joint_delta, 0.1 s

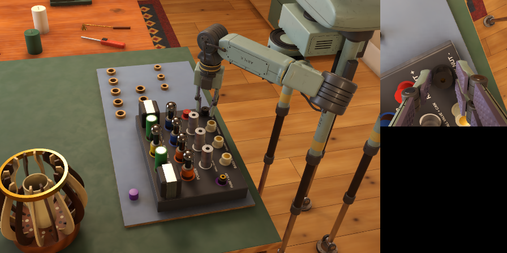R joints -89 110 65 136 59 92 65, 510 72 88, 0 0 -100, -90 44 0, 32. Torso joints 550. Base. Camera 881 1125 952, -22 -73 -65, -97 24 6

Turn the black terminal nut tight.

R498504502499498496228500 B500500500
